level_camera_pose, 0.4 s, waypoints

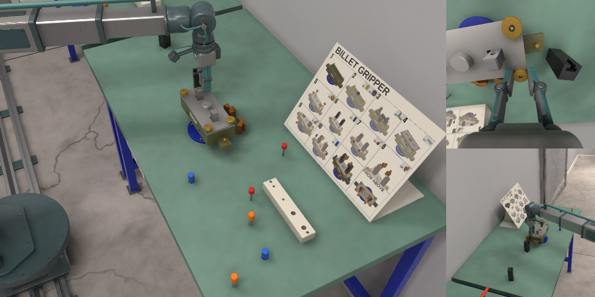R -53 915 1144, 0 100 0, -34 0 94, 24. Base. Camera 1027, 0 73 69, 100 0 0
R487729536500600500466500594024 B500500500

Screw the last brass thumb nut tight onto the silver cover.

R487729536500600500409500542039
